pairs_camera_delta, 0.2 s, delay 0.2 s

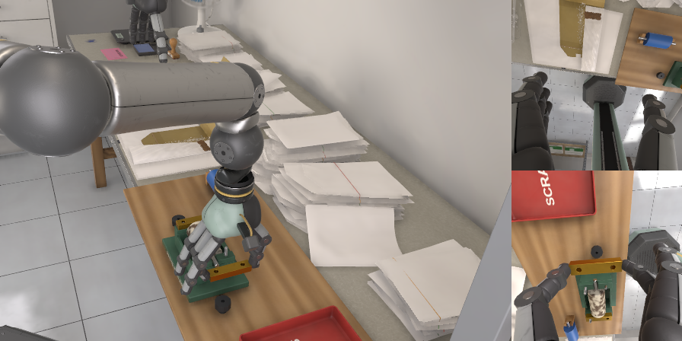R -44 158 855, -7 85 53, -91 16 -39, 69, tips 0 -45 145, 23 82 144, 0 41 147, -23 78 145. L -243 -291 1204, -7 85 53, 47 49 -73, 126, tips 0 76 145, 23 -74 147, 0 -74 147, -23 -74 147. Base. Camera 726, 6 -85 -53

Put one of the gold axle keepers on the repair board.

R: position x=+7 y=+48 z=-1 rotation rx=-0.2 ry=+0.1 rz=-0.1 grip=-15 thumb thumb_x=+0 thumb_y=+12 thumb_z=-1 index index_x=+0 index_y=-3 index_z=+2 middle middle_x=+0 middle_y=-18 middle_z=-3 ring ring_x=+0 ring_y=-1 ring_z=+0 | L: position x=+0 y=+0 z=+0 | base forward=+0 left=+0 turn_left=+0.0
